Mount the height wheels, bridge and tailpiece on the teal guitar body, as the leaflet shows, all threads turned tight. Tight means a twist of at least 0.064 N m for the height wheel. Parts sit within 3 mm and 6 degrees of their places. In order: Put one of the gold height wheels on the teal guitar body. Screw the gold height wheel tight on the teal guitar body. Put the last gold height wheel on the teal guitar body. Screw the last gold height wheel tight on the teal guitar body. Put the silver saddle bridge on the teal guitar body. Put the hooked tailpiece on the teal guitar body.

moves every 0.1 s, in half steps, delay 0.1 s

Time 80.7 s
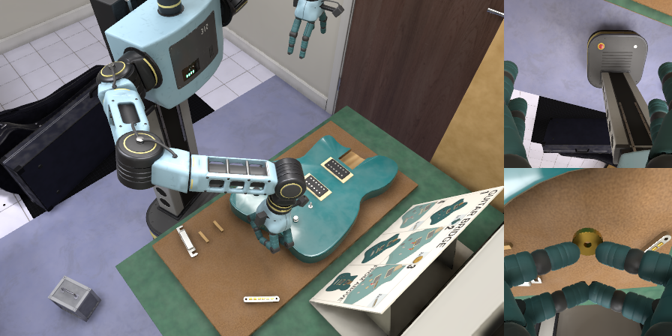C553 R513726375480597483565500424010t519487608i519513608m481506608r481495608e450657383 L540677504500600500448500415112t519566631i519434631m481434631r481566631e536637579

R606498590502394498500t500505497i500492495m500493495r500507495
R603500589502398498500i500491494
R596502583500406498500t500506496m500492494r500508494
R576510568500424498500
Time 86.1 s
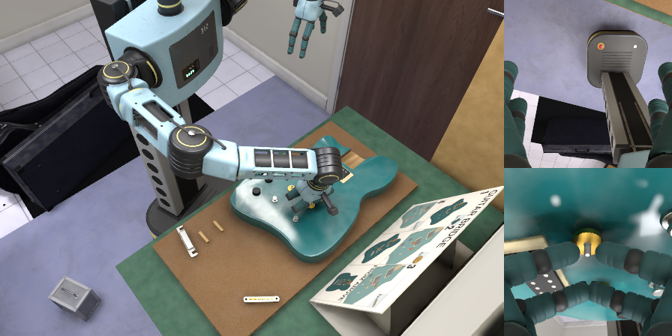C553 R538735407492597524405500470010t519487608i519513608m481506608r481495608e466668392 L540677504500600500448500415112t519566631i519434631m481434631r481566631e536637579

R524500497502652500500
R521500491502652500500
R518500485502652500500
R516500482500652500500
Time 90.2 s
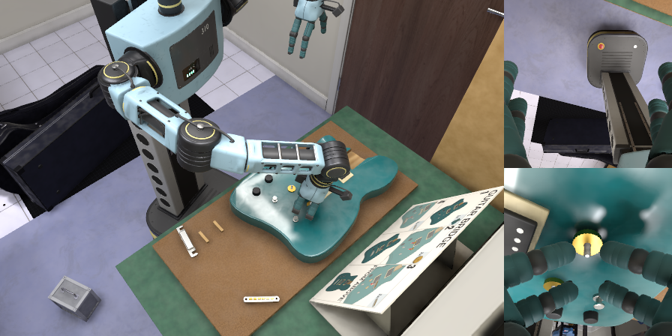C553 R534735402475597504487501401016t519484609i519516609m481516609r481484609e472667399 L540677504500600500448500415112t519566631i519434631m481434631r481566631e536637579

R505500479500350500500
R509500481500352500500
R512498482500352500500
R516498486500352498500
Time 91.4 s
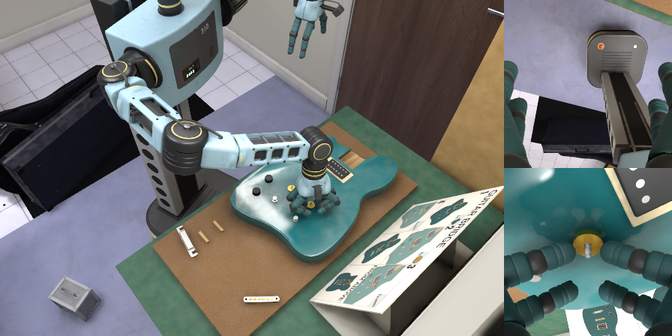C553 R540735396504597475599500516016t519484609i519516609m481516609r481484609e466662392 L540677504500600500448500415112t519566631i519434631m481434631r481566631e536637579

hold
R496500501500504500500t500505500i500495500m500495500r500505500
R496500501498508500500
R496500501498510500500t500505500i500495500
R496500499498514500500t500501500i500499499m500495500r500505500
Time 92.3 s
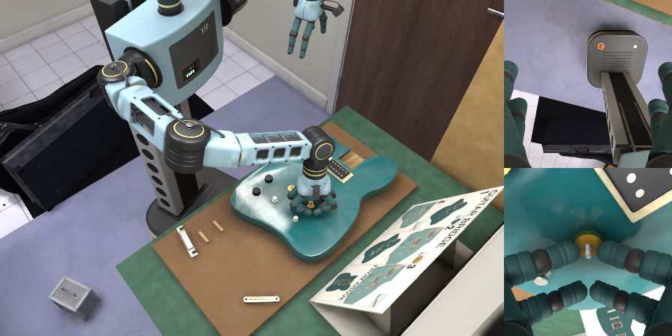C553 R539736396498597475600500492010t519487609i519513609m481508609r481493609e468663395 L540677504500600500448500415112t519566631i519434631m481434631r481566631e536637579

R477500511500642500500t500504497i500494496m500496496r500505496
R480500515500648500500t500507496i500490494m500492493r500508493
R482500519498652500500t500508495i500489492m500491492r500509492
R487500522498652500500m500492494r500508494
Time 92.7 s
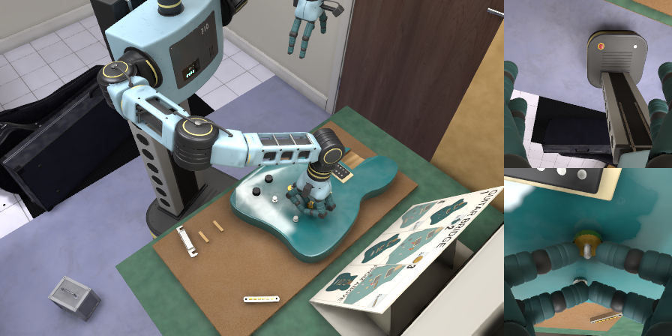C553 R535736398480597484565500424010t519487609i519513609m481506607r481495607e472665398 L540677504500600500448500415112t519566631i519434631m481434631r481566631e536637579

R491500523498652500500i500489492
R497500525500652500500
R501500524500654500500e495508493
R507500521500654500500e486506484
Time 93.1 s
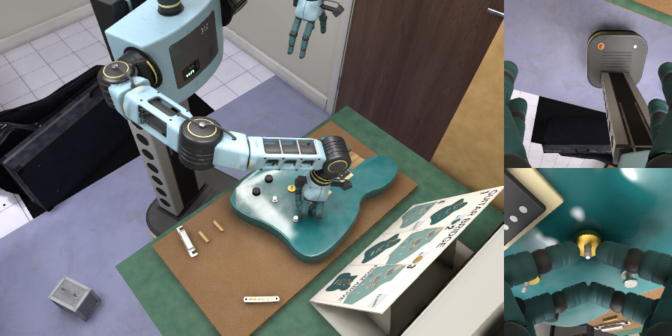C553 R534736402475597504484500401010t519487609i519513609m481506607r481495607e472668399 L540677504500600500448500415112t519566631i519434631m481434631r481566631e536637579

R511500519500654500500e478500475
R514500516500652500500
R518500512500652500500
R521500507502652500500
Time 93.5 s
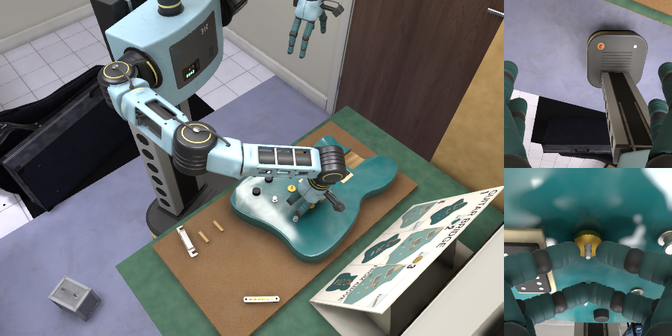C553 R537736406487597521414500448010t519487609i519513609m481506607r481495607e468667394 L540677504500600500448500415112t519566631i519434631m481434631r481566631e536637579

R520500501502654500500
R522500497502654500500
R519500491500654500500
R516500488500654498500
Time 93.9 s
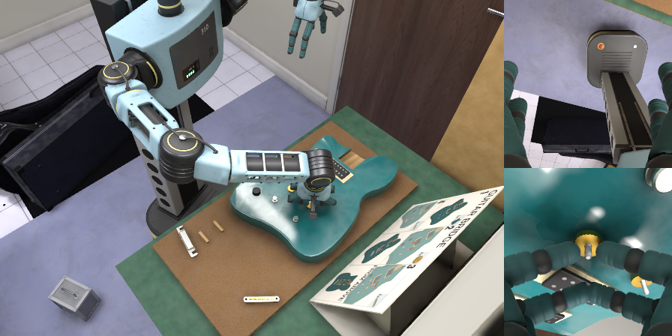C553 R541736407508597524405500532010t519487609i519513609m481506607r481495607e461666389 L540677504500600500448500415112t519566631i519434631m481434631r481566631e536637579

R514500482500652498500e480468487
R509500481502652498500e491462495
R505500477502652498500
R501500476502654498500
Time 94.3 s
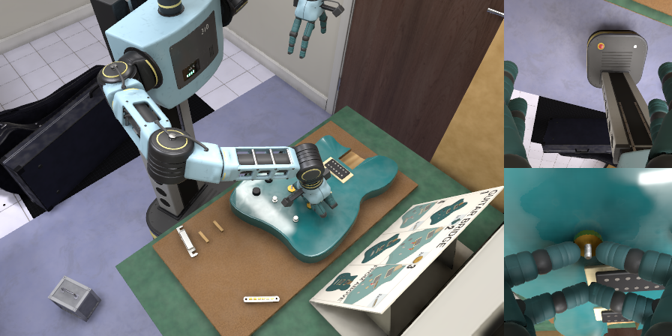C553 R544736403523597509463500593010t519487609i519513609m481506607r481495607e458660387 L540677504500600500448500415112t519566631i519434631m481434631r481566631e536637579

R495500477500654500500
R491500477500650500500
R487500482500632500500
R488500486498608498500
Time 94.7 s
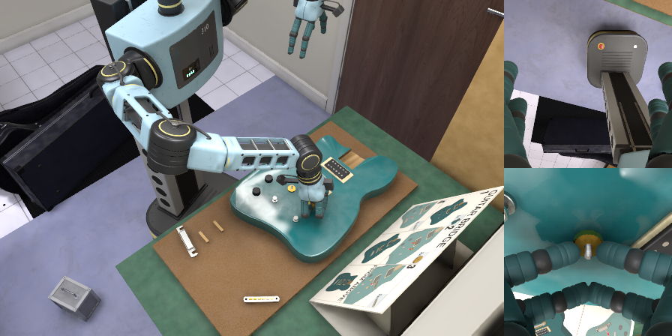C553 R544736399522597489546500589010t519487609i519513609m481506607r481495607e462655390 L540677504500600500448500415112t519566631i519434631m481434631r481566631e536637579

R491500491498570498500
R494500497498538498500
R496500499
R496500501500504500500
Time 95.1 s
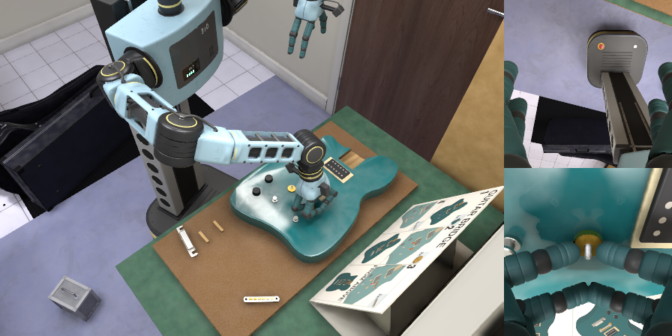C553 R543736397517597480577500564010t519487609i519513609m481506607r481495607e464655392 L540677504500600500448500415112t519566631i519434631m481434631r481566631e536637579

R498500500
hold
hold
R498498500500496500500t500504498i500494496m500496497r500504497
R498496502500486500500t500500499i500501500m500501500r500501500
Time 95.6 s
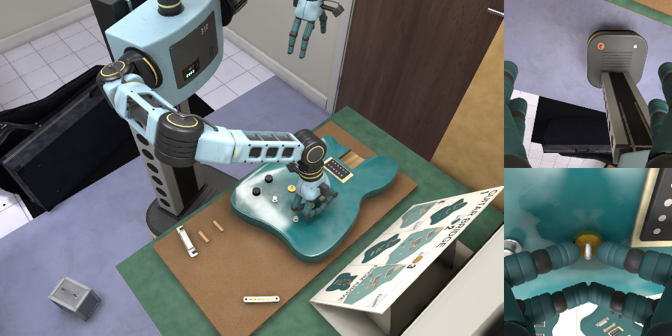C553 R543736397516597480577500564010t519487609i519513609m481506607r481495607e464655392 L540677504500600500448500415112t519566631i519434631m481434631r481566631e536637579

R503496508500448500500t500498500i500502500m500502500r500498500
R506496513500404500500t500495500i500505500m500504500r500496500
R506498517500372500500i500503500m500504499r500495499e475514479
R505498520500358498500t500498500m500507500r500492500
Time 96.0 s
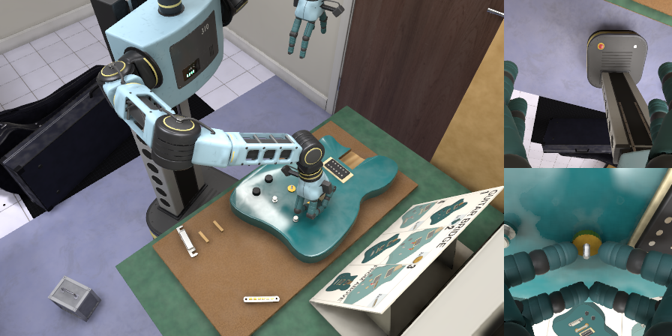C553 R544735399522597489544500590017t519483609i519517609m481509607r481492607e461656389 L540677504500600500448500415112t519566631i519434631m481434631r481566631e536637579

R501500522500354498500m500506501r500493501
R497500523502352498500t500501500m500505502
R493498521502350500500r500497501
R487498520500350500500r500498501
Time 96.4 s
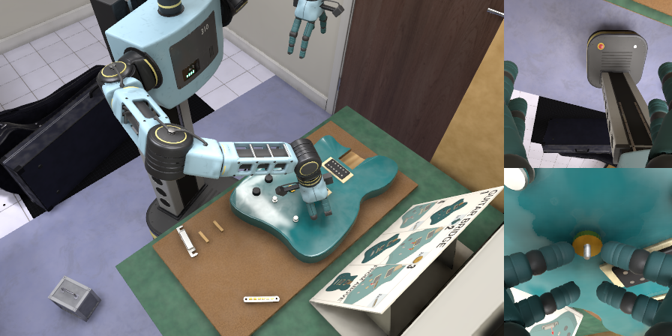C553 R544735403523597509463500593017t519484609i519517609m481515609r481485608e458661387 L540677504500600500448500415112t519566631i519434631m481434631r481566631e536637579

R482498519500350498500
R480500515500350498500
R477500511502350498500
R475500508502352500500
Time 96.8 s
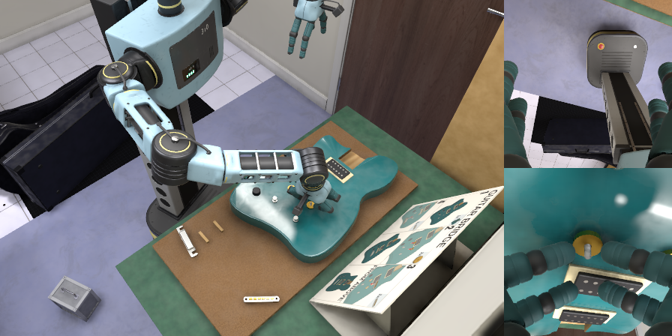C553 R541735406509597524406500534017t519484609i519517609m481516609r481484609e461666389 L540677504500600500448500415112t519566631i519434631m481434631r481566631e536637579

R474498504502352500500
R475498497500352500500
R477498493500350500500
R478500489500350500500
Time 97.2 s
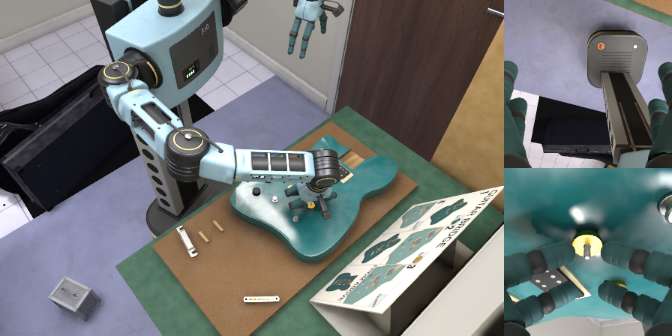C553 R537735406488597523412500453017t519484609i519517609m481516609r481484609e468668394 L540677504500600500448500415112t519566631i519434631m481434631r481566631e536637579

R482500484500352500500e536494537
R485498480500352500500
R489498479500352500500
R493498477498352500500
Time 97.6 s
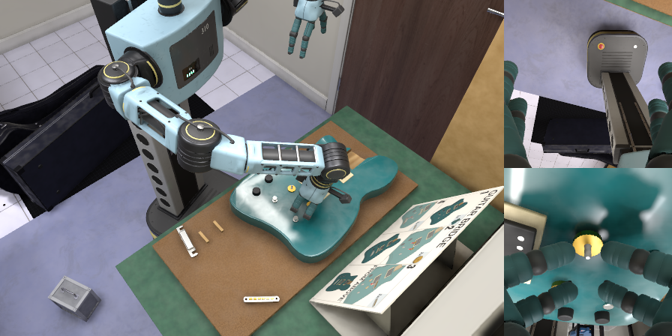C553 R534735403475597507476501403017t519484609i519517609m481516609r481484609e472667399 L540677504500600500448500415112t519566631i519434631m481434631r481566631e536636579

R499498478498352500500
R505498477500352500500
R509498481500352500500
R512498482500352500500
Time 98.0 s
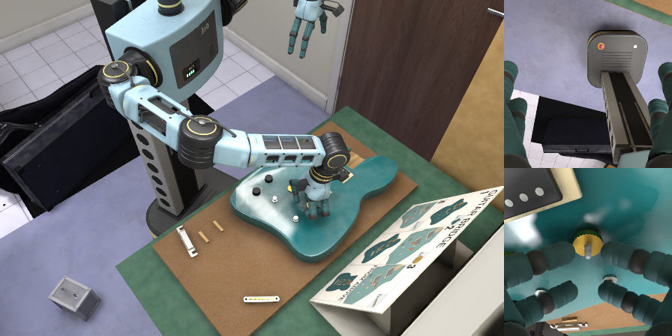C553 R535735399479597486557500418017t519484609i519517609m481516609r481484609e472665399 L540677504500600500448500415112t519566631i519434631m481434631r481566631e536636579

R514500486500352500500
R517500490500354500500
R517500494500370500500
R514500498500394500500
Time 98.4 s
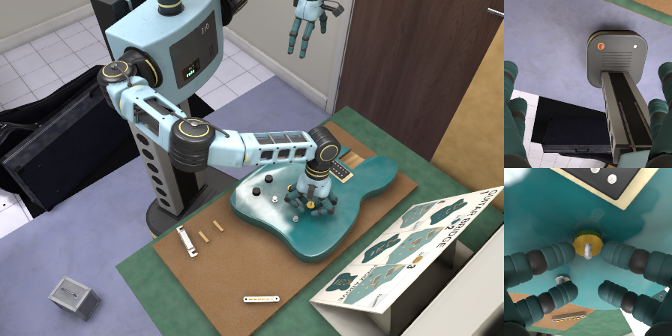C553 R539735396496597475599500485017t519484609i519517609m481516609r481484609e468663394 L540677504500600500448500415112t519566631i519434631m481434631r481566631e536637579

R508500499500432500500
R504500501500464500500
hold
hold
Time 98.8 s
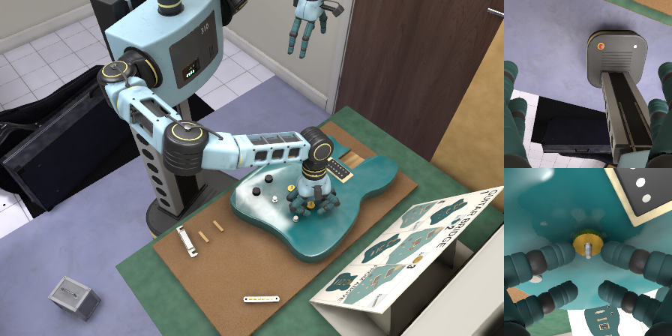C553 R540736396504597475599500516017t519484609i519517609m481516609r481484609e466663393 L540677504500600500448500415112t519566631i519434631m481434631r481566631e536637579

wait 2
R496498501500504500500t500505500i500495500m500495500r500505500
R494498501500508500500
R494498501500510498500t500505500i500495500m500495500
R494498501500514498500t500499500m500495500r500505500
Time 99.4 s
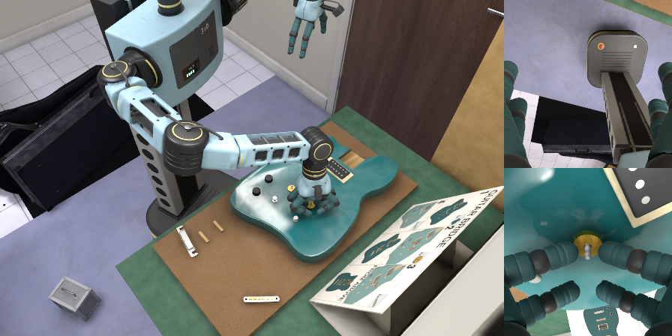C553 R540735396503597475599500513011t519487609i519514609m481512609r481487609e466662393 L540677504500600500448500415112t519566631i519434631m481434631r481566631e536636579

R492500499500534500500t500500499i500500499m500495500r500505500
R488500500500560500500i500500499m500495500e516500516
R482500502500596500500m500495500r500505500e528506524
R478498505500624500500t500501500i500497499m500499499r500501499e528506528
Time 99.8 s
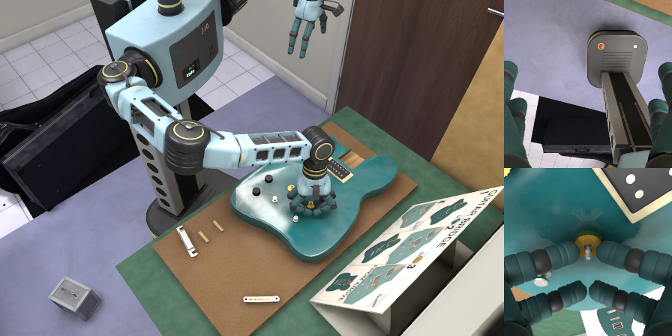C553 R539736396498597475600500491011t519487609i519514609m481507609r481492609e468663394 L540677504500600500448500415112t519566631i519434631m481434631r481566631e536637579

R477500511500642500500t500504498i500493496m500495496r500505496
R480500515500648500500t500507495i500488492m500492492r500508492
R482500519500652500500t500508494i500487491m500491492r500509492
R487500522500652500500
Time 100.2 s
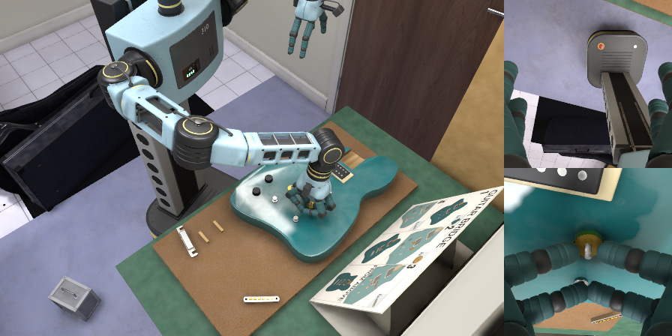C553 R535736398481597484564500423011t519487609i519514609m481505608r481494607e472665398 L540677504500600500448500415112t519566631i519434631m481434631r481566631e536637579

R491500523500652500500r500508494
R495500525500652500500
R501500524500652502500
R505500522500652502500
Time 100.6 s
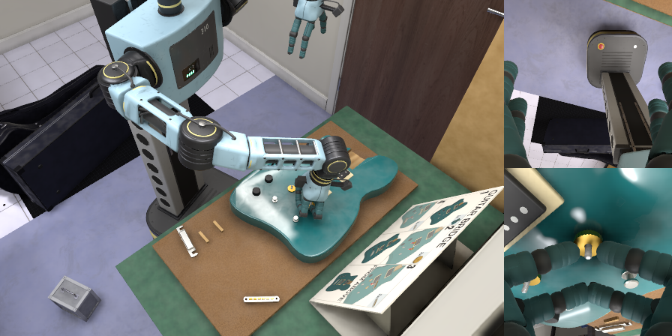C553 R534736403476597504483500401011t519487609i519514609m481505607r481494607e472667399 L540677504500600500448500415112t519566631i519434631m481434631r481566631e536637579

R511500519500652502500
R514500516500654500500
R518500512500654500500e461496465
R519500507502654500500e459488463
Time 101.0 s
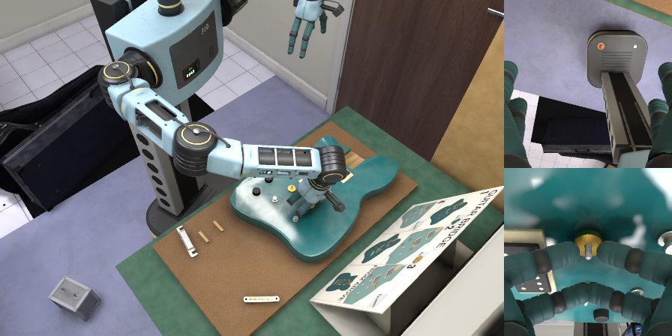C553 R537736406487597521414500449011t519487609i519514609m481505607r481494607e467668394 L540677504500600500448500415112t519566631i519434631m481434631r481566631e536637579

R521500503502654500500
R520500497502654500500
R519500491502652500500
R516500488502652500500
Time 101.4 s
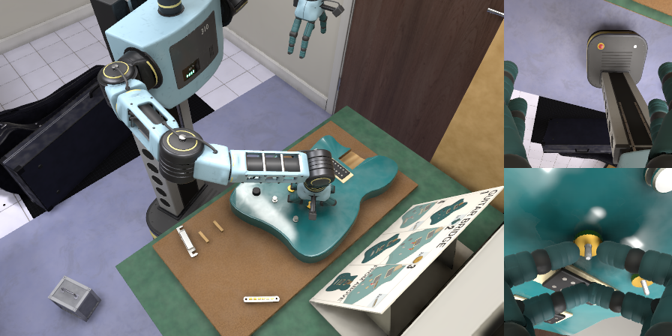C553 R541736406508597524405500533011t519487609i519514609m481505607r481494607e461665389 L540677504500600500448500415112t519566631i519434631m481434631r481566631e536637579

R514500484500652500500
R509500481500654498500
R505500479500654498500
R501500478500654498500
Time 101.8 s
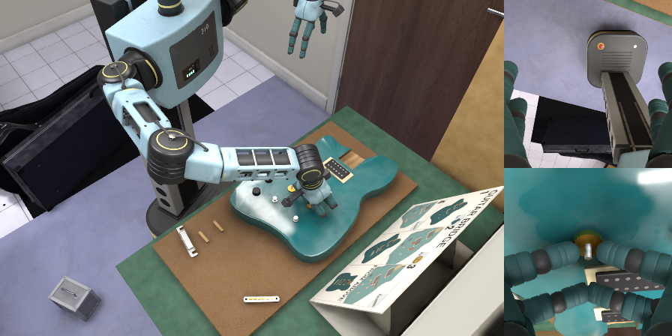C553 R544736403524597509463500593011t519487609i519514609m481505607r481494607e458660387 L540677504500600500448500415112t519566631i519434631m481434631r481566631e536637579

R495500477500652500500e521464519
R491500479500648500500
R487500482500632500500
R486500486498610498500
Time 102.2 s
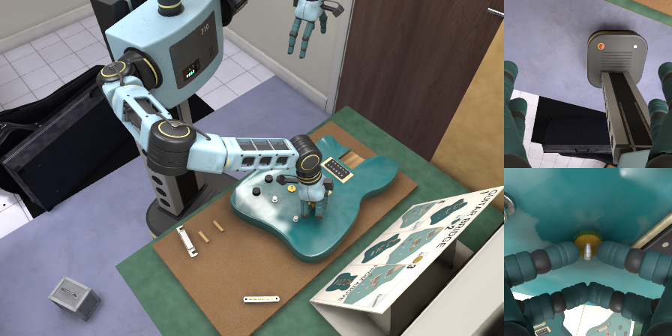C553 R544736399522597489546500589011t519487609i519514609m481505607r481494607e462655390 L540677504500600500448500415112t519566631i519434631m481434631r481566631e536637579

R489500491498572498500
hold
hold
hold
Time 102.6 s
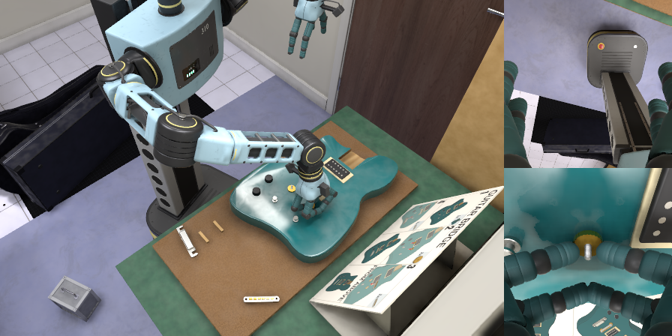C553 R543736398517597481577499564011t519487609i519514609m481505607r481494607e463655392 L540677504500600500448500415112t519566631i519434631m481434631r481566631e536637579

hold
hold
R498498500500496500500t500504497i500493496m500496497r500504497
R498496502500486500500t500501500i500501500m500501500r500500499
R503496508500448500500t500498500i500502500m500502500r500498500
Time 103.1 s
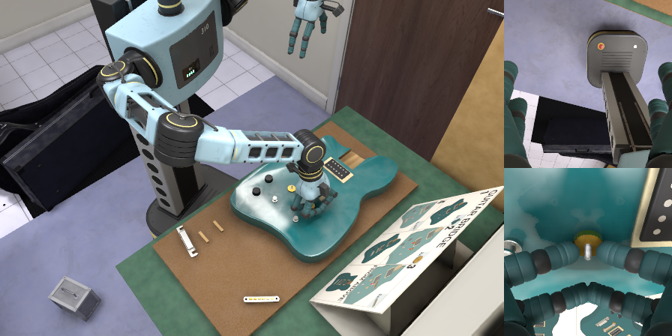C553 R543736398517597481577500564011t519487609i519514609m481505607r481494607e463655392 L540677504500600500448500415112t519566631i519434631m481434631r481566631e536637579

R506496513500404500500t500495500i500505500m500504500r500496500
R507498519500372500500i500503500m500504500r500495500
R505498520500356500500t500499500i500501500m500508501r500493501
R501498522500352498500m500507501r500494501
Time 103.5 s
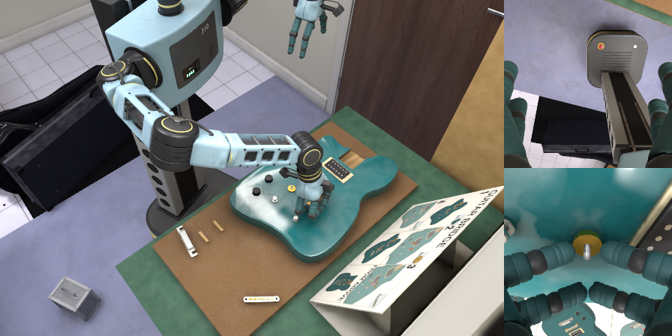C553 R544735400524597491535500594019t519482609i519517610m481509608r481490607e460657388 L540677504500600500448500415112t519566631i519434631m481434631r481566631e536637579

R497498523500352498500r500495502
R491500521500352498500
R487500520500352498500
R484498516502350498500
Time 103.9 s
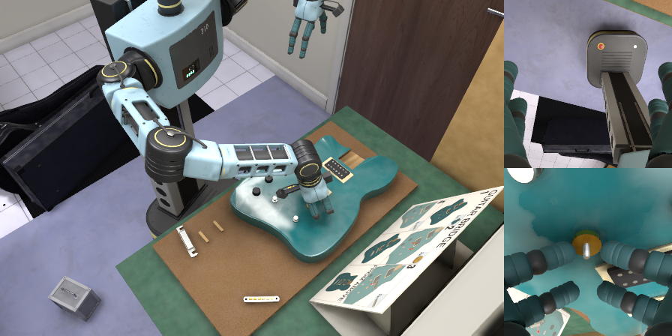C553 R544735404522597512454500589016t519484609i519517609m481515609r481484609e458663387 L540677504500600500448500415112t519566631i519434631m481434631r481566631e536637579

R480498515502350498500
R477498511502350500500
R475500508500350500500e541512533
R476500503500352500500
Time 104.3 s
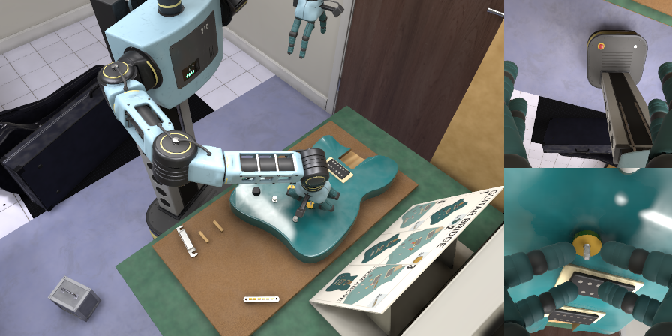C553 R540735406506597525403500524016t519484609i519516609m481516609r481484609e462667390 L540677504500600500448500415112t519566631i519434631m481434631r481566631e536637579

R475498497500352498500
R477498493500352498500
R478498489500350500500
R482498484500352500500
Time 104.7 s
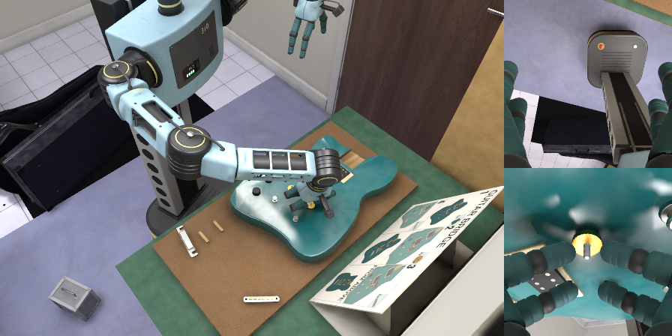C553 R536735406486597521417501444016t519484609i519516609m481516609r481484609e469668396 L540677504500600500448500415112t519566631i519434631m481434631r481566631e536636579

R485500482500352500500
R489498479500352500500
R493498477498350500500
R499498478498350500500
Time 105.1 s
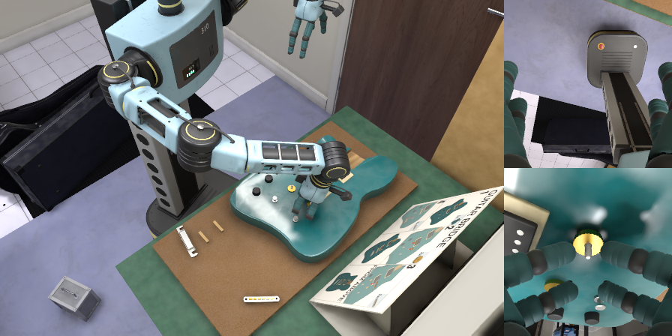C553 R534736402475597504487501401016t519484609i519516609m481516609r481484609e472667399 L540677504500600500448500415112t519566631i519434631m481434631r481566631e536636579

R505498477498352500500
R509500479500352500500
R512500482500352500500
R516498486500352500500e481480480
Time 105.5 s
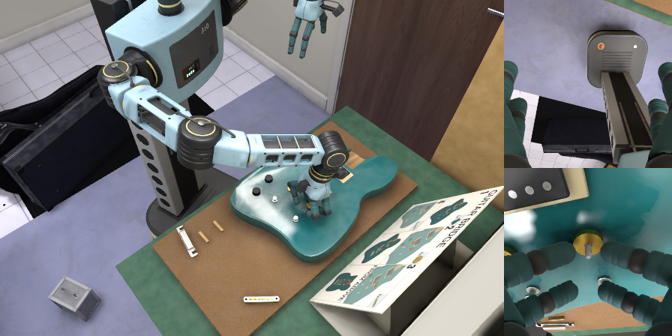C553 R535736398481597484565500424016t519484609i519516609m481516609r481484609e471665397 L540677504500600500448500415112t519566631i519434631m481434631r481566631e536636579

R517498490500356500500
R516500496500372500500
R514500498500394500500
R508500499500430500500
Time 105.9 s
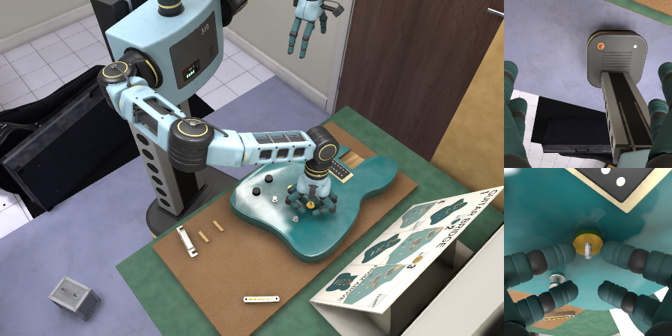C553 R539736397498597475600500493016t519484609i519516609m481516609r481484609e467662394 L540677504500600500448500415112t519566631i519434631m481434631r481566631e535637579

R504500499
hold
hold
hold
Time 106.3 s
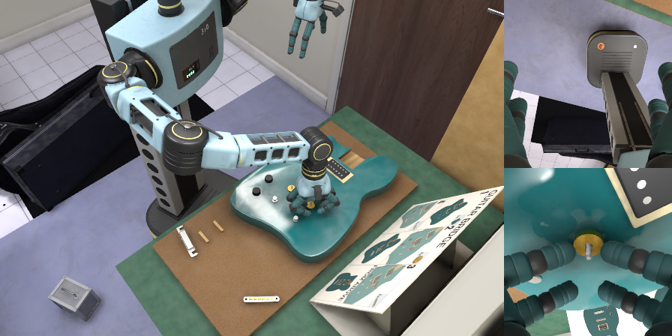C553 R540736396504597475599500516016t519484609i519516609m481516609r481484609e466662393 L540677504500600500448500415112t519566631i519434631m481434631r481566631e536637579

hold
R496498501500504500500t500505500i500495499m500496500r500505500
R496498501500506498500
R496498501500510498500t500505500i500495500m500496501r500505500
R496498501500514500500t500503500i500499500m500496500r500505500
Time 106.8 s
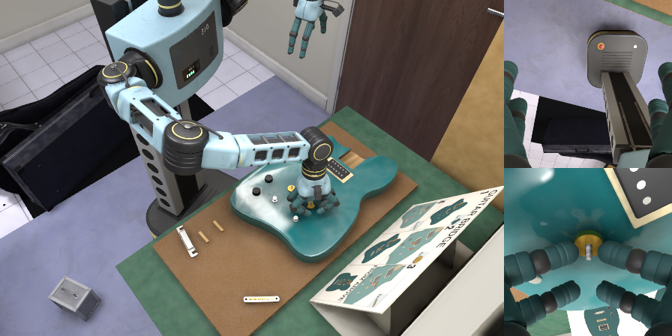C553 R540736396504597475599500514010t519487609i519514609m481513609r481488609e466662393 L540677504500600500448500415112t519566631i519434631m481434631r481566631e536637579

R494500499500534500500t500500499i500500499m500495501r500505500
R490500499500560500500t500500499i500500499m500495500r500505500
R484500502500596500500m500495500r500505500
R479500507500624500500t500502499i500498499m500499499r500501499
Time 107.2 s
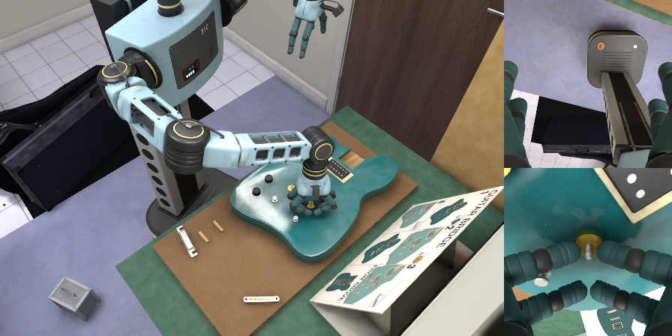C553 R539736396498597475600500492011t519487609i519514609m481508609r481493609e468663394 L540677504500600500448500415112t519566631i519434631m481434631r481566631e536637579

R478500513500642500500t500505497i500493496m500496496r500504496
R480500517500650500500t500508495i500489493m500492492r500508492
R483500521500652500500t500508494i500488492m500491492r500509492
R487500522500652500500
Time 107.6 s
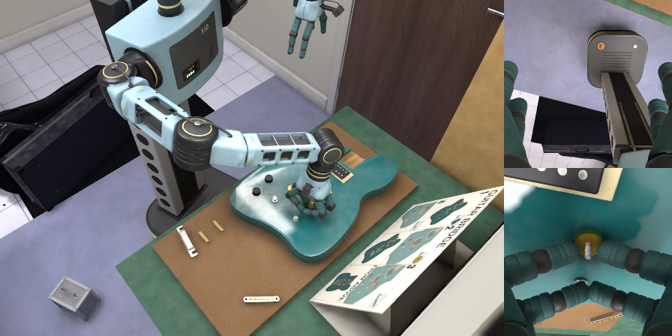C553 R535736398481597484564500423011t519487609i519514609m481506607r481495607e472666398 L540677504500600500448500415112t519566631i519434631m481434631r481566631e536637579

R493500523500652500500
R497500525500654502500e503508506
R503500524500654502500e498506498
R507500523500654500500
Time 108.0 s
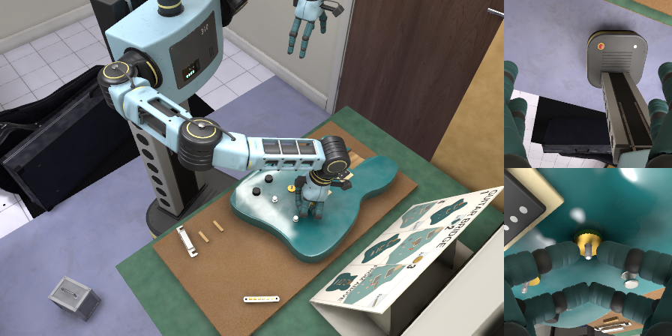C553 R534736403475597504483500401011t519487609i519514609m481506607r481495607e472667399 L540677504500600500448500415112t519566631i519434631m481434631r481566631e536637579

R511500519500652500500
R514500516502652500500
R518500512502652500500
R521500507502654500500
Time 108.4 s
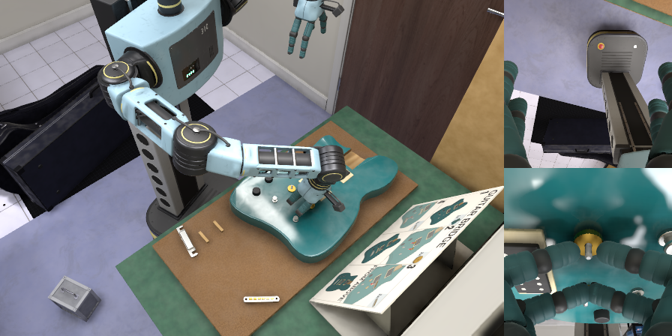C553 R537736406487597522414500449011t519487609i519514609m481506607r481495607e467668394 L540677504500600500448500415112t519566631i519434631m481434631r481566631e536637579

R520500501502654500500
R522500497502654500500
R519500491502652500500
R516500488502652500500e471472482
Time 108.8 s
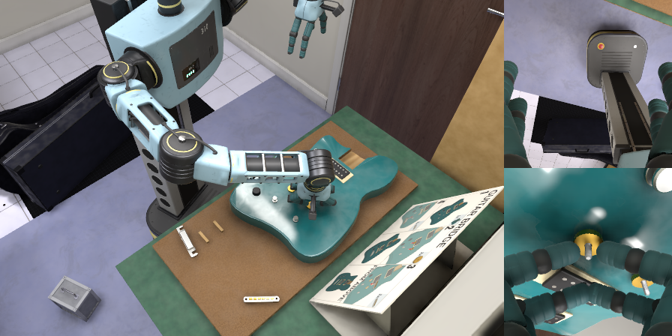C553 R541736407508597524405500532011t519487609i519514609m481506607r481495607e461666389 L540677504500600500448500415112t519566631i519434631m481434631r481566631e536637579

R514500484502652498500
R509500481500654498500
R505500479500654500500
R501500478502654500500
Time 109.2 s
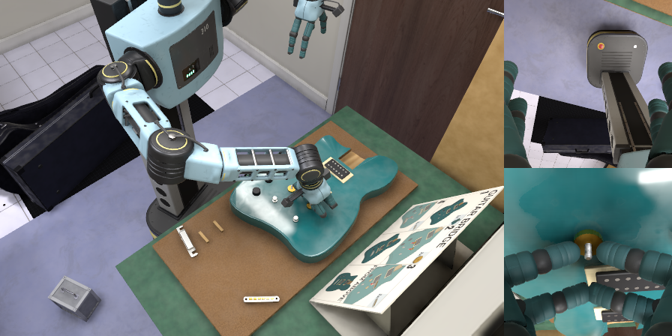C553 R544736403524597509463500593011t519487609i519514609m481506607r481495607e458660387 L540677504500600500448500415112t519566631i519434631m481434631r481566631e536637579

R495500478500652500500
R491500479500648498500
R487500482498632498500
R486500488498608498500e525484523
